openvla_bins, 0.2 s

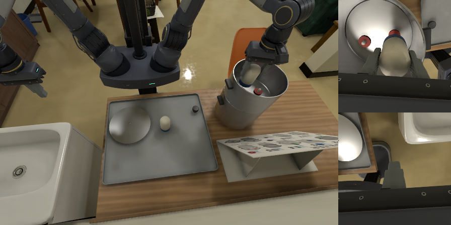R -451 -68 552, -1 50 86, -99 9 -6, 0. L 313 -148 593, -2 50 87, -99 -15 7, 49. Base. Camera 735, 1 -51 -86

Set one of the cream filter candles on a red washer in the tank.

128 128 128 128 128 128 0 128 140 147 127 128 127 98 128 128 128
